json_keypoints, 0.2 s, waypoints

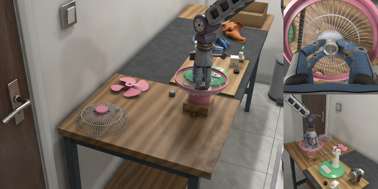R 735 -251 117, 0 0 -100, -41 91 0, 37, tips 19 -26 147, 18 27 147, -18 27 147, -18 -26 146. Camera 444 1005 830, 34 -78 -52, -91 -40 1
{"arm": {"points": [735.6, -251.5, 237.1, 746.8, -277.3, 117.1, 723.8, -225.6, 117.1], "thumb": [18.9, -26.0, 146.8], "index": [18.4, 26.6, 146.9], "middle": [-18.4, 27.0, 147.0], "ring": [-18.4, -26.3, 146.5]}}

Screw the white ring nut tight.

{"arm": {"points": [735.7, -251.1, 237.1, 756.4, -270.5, 117.1, 714.3, -232.0, 117.1], "index": [18.4, 26.5, 147.0], "middle": [-18.4, 26.9, 147.0], "ring": [-18.4, -26.0, 146.4]}}
